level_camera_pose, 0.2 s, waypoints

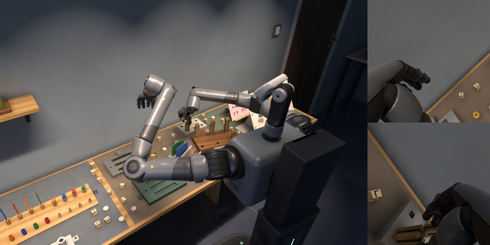R 39 903 1316, 27 94 22, -64 0 77, 36, tips 17 20 123, 26 73 125, 6 73 124, -13 40 67. L -149 678 1070, 0 100 0, 48 0 -88, 96, tips 17 13 122, 29 -106 123, 6 -107 125, -18 -107 121. Base. Camera 1012, 1 57 82, 100 -2 0
R510726579527594522436500577036t500500500i500500500m500500500r500500500 L463670518500600500548500412096t500500500i500500500m500500500r500500500 B500500500

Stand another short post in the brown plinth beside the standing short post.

R510730579526594521436500577029t500504500i500496500m500495500
